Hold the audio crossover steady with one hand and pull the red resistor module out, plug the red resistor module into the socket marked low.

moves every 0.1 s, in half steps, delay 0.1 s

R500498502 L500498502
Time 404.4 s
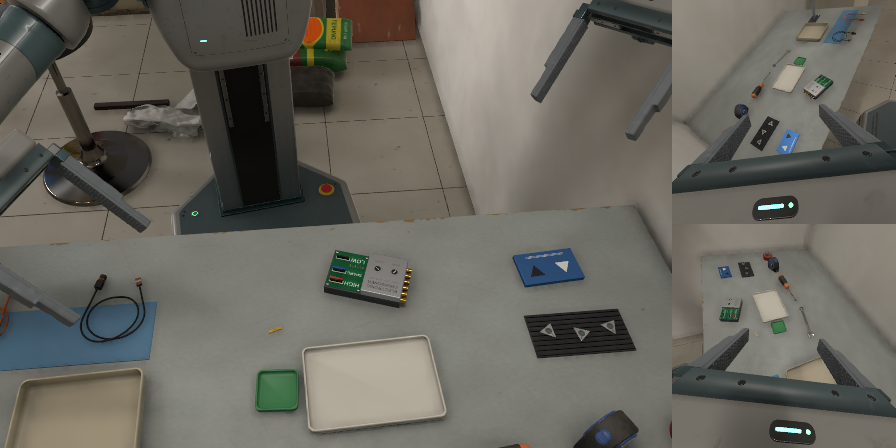C551 R436642343571565474464501407128e341658398 L582631398450564442435515574128e541548445

R512496511500500502500 L490506496500504500500
R529494521502498506500 L475520487502508498500
R558494541502496510500 L453540472504516496500
R584494556503494514480 L432560459504522494500
R599496568505494516500 L416572450506528494500
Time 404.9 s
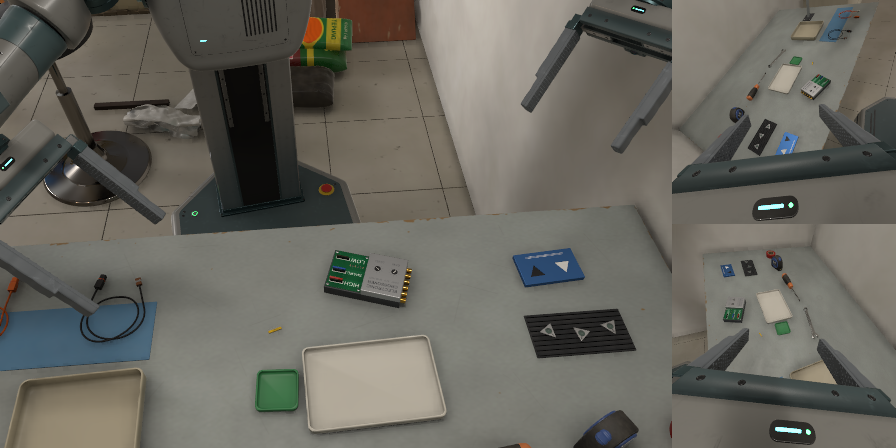C551 R442642347569568475466501406114e344657396 L577636395447566446439515578128e539550443

R607500573505492518481 L408578448506530492500
R609508573505492518500 L408580450508532492500
R609516571505492518480 L408582452506534490500
R609528569505494518500 L410584454508538490500
R607538567505494518480e589474470 L410584458508540490500
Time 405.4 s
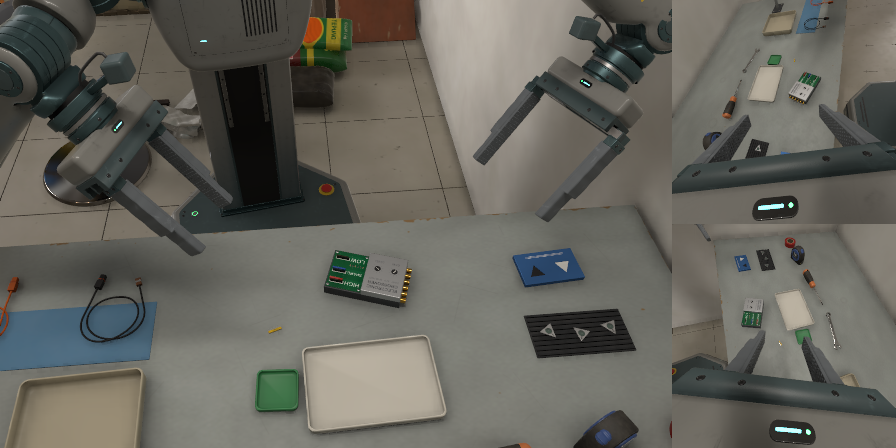C551 R465644362560578482470500404069e363651387 L558653383440572463460513591128e529560430

R603554561503494516500e585482478 L412586462508542490500
R596566554503494514481 L415584468508542490500
R588582546503494512500 L419582474508542490500
R579594536504496510480 L427578483510544490500
R567600527 L438570489508542490500
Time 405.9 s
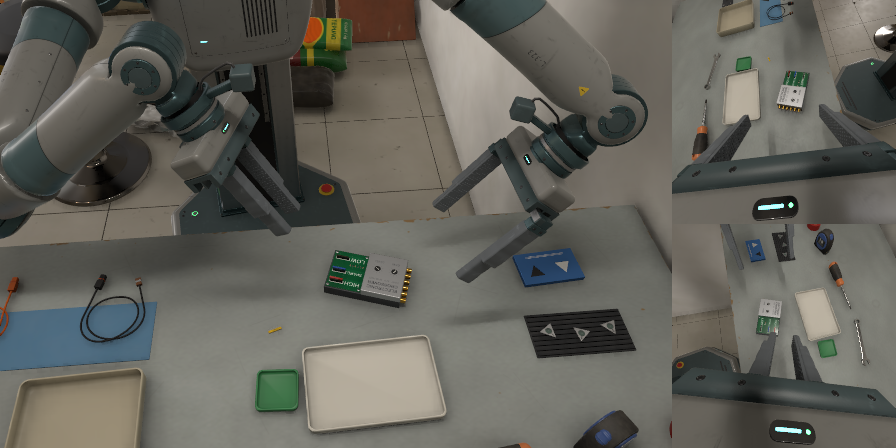C551 R486657374551585486474500403015e382649382 L539672375438578489492508599128e517575420

R551598518502498504500 L450558496508538490500
R538586512 L462546502506532492500
R526574507 L470536507506526492500
R518560503 L480528507504520494500
R512546501 L486520505502516496500
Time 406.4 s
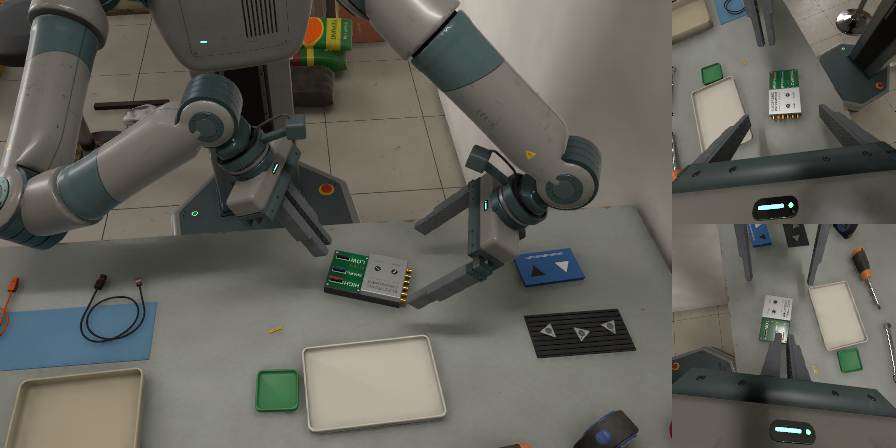C551 R496677377549586488475500403010e390660385 L530684375443581509518501598128e510586414

R506528502 L492512506502510498500
R504512502 L496506504500506498500
R500502502
hold
hold
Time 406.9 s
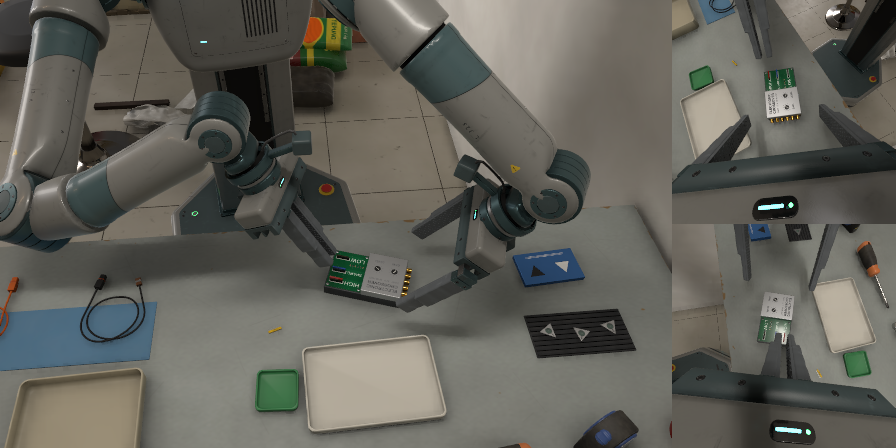C551 R497682377549586488475500403010e390664386 L528686375445582514524500597128e507589413

R500498502
hold
hold
R500496504 L500496504
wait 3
R502498502 L498500502
R506502500500500502500 L492506504
R512508497 L482516505500500500488
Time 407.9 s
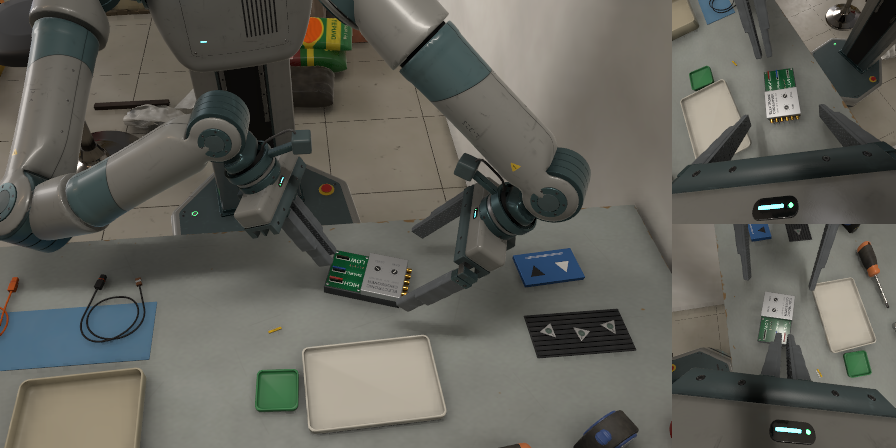C551 R497682377549586488475500403010e390664386 L528686375445582514524500597128e507588413

R520518495 L472530509
R524524493500498500500 L464540508502500502477
R522528493 L464542510
R516526495 L470538509500500500488
R510522498 L476530507
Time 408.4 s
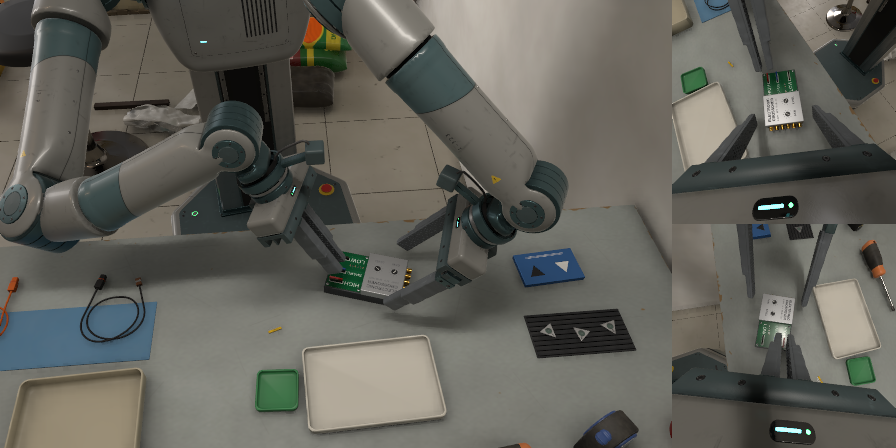C551 R501686376548587488476500403010e393665386 L523692376444582514524500597103e504591412

R504516500 L482522507
R502508502 L490512506
hold
hold
L500498502500500500460
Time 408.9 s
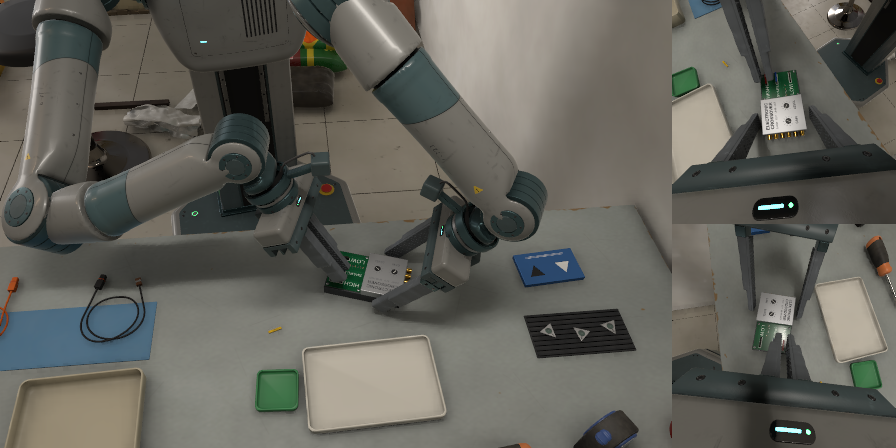C551 R502690375548587488476500403010e393667387 L519697377445582514524500597091e501593412

L500498502500500500460
L500498502500500500460
L500498502500500500490
L500498502500500500490
L500502502500500500490
L500506502
L500508502
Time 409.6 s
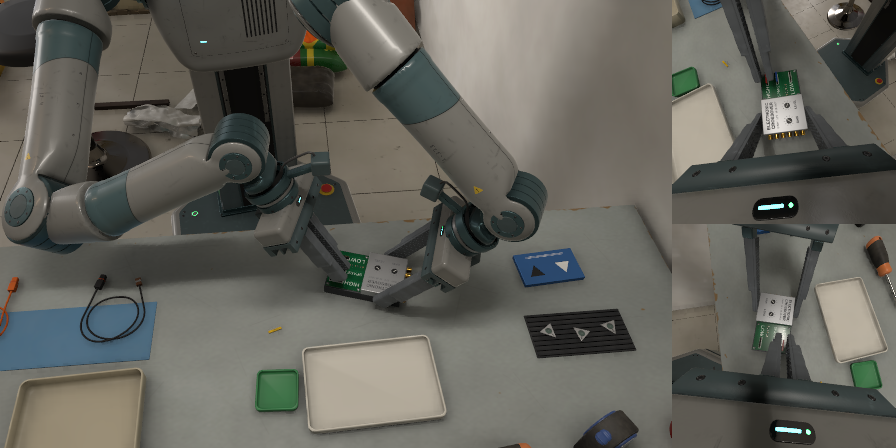C551 R502690375548587488476500403010e393667387 L519697377445582514524500597075e501593412

R500500500
hold
hold
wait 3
R500504502
R500508500
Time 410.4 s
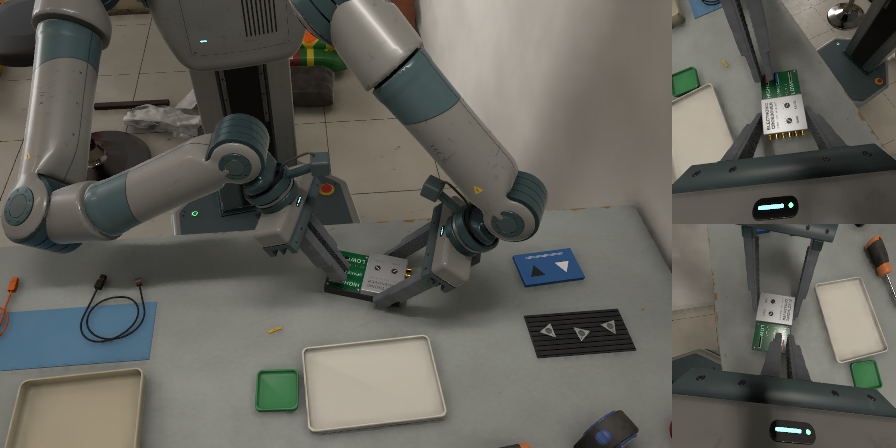C551 R502690375548587488476500403010e393667387 L519697377445582514524500597075e501594412

R502512500
R502510500
R502508502
R500504502
hold
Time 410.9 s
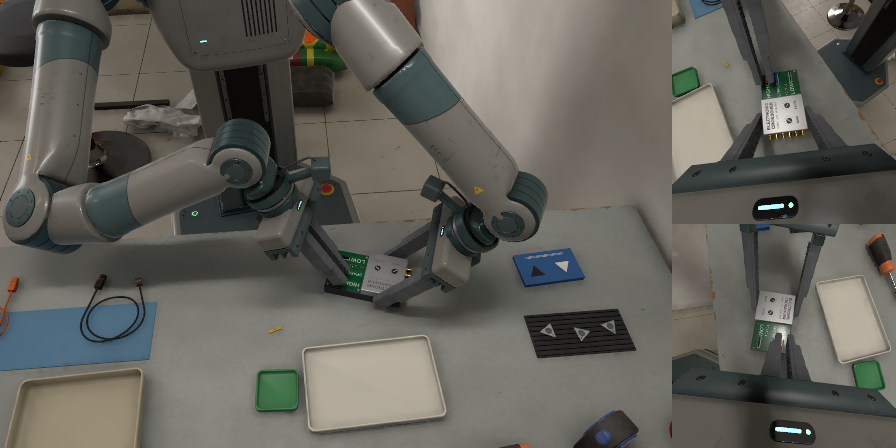C551 R502692375548587488476500403010e393668388 L519697377445582514524500597075e501594412

L500508502
R500500502500500500490
hold
hold
hold
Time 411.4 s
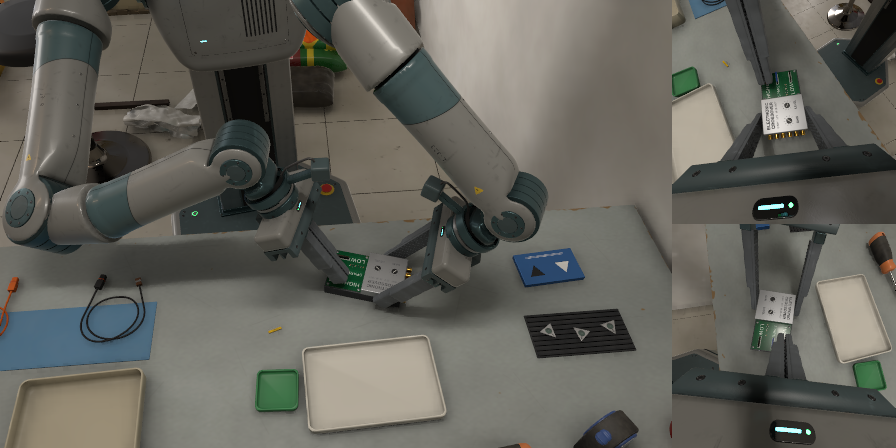C551 R502692375549587488476500403002e393668388 L519697377445582514524500597075e502594412

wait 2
R500496502
R500494502
R500490502
R500488502
R500482502
R500480502
R502474508
R503474516
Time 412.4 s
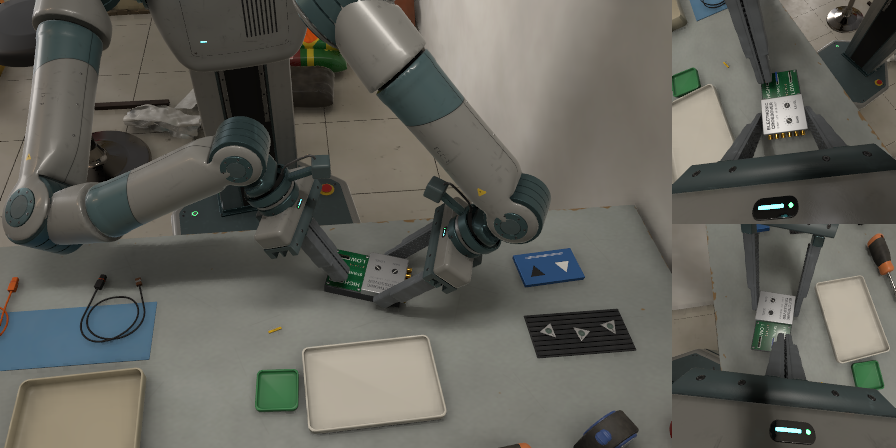C551 R502690375548587488476500403002e393668388 L519697377444581514524500597075e502594412

R509484532
R514490547
R514500551
R512506545
R509512532
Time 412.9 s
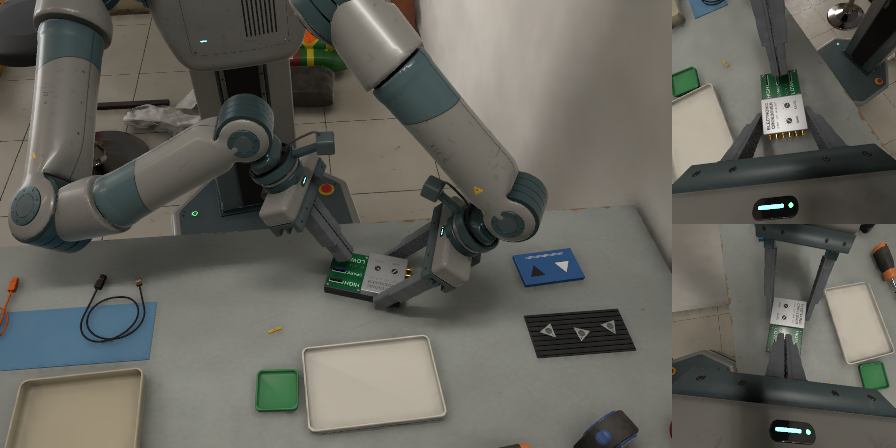C551 R504687383549587488476500403002e396667387 L519697377445582514524500597075e501594412

R505514520e510520510
R504510510e506514508
hold
hold
hold
